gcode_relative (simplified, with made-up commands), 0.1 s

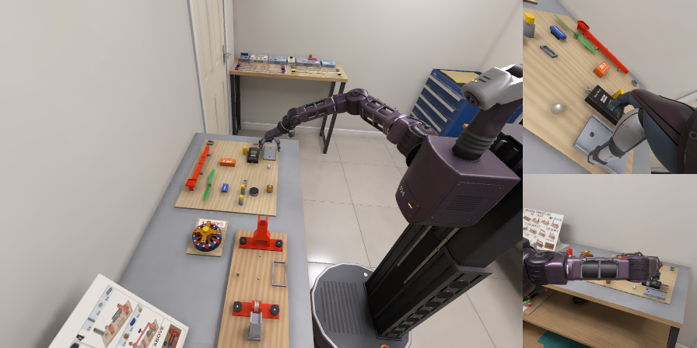R 545 -446 919, 1 0 -100, 100 -3 1, 73, tips 12 -4 104, 20 82 105, 5 82 105, -8 34 56, -18 33 50. Base. Camera 552 528 1614, 2 -75 -66, -100 -7 4

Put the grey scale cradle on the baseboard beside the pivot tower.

G91 G1 X-0.7 Y-5.5 Z-5.6 A0.0 B0.0 C0.0 S73.4
